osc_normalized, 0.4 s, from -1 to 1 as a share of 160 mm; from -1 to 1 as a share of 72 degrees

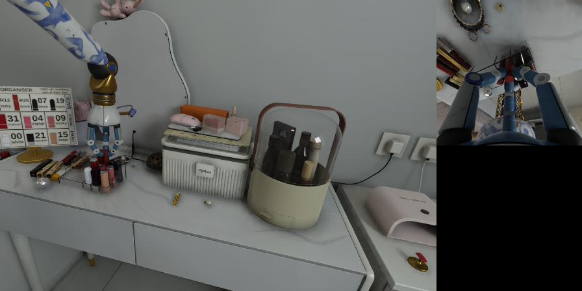R 530 96 102, -7 1 -100, -36 -93 1, 13, tips 0 -15 147, 12 7 147, -13 7 147. Base. Camera 337 -591 419, 65 66 -39, 74 -67 9

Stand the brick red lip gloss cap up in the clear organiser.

[0.001, 0.000, -0.009, 0.000, 0.000, 0.000, 1.00, 0.000, -0.019, 0.007, 0.020, 0.008, 0.005, -0.015, 0.011, 0.011, 0.000, 0.000, 0.000]
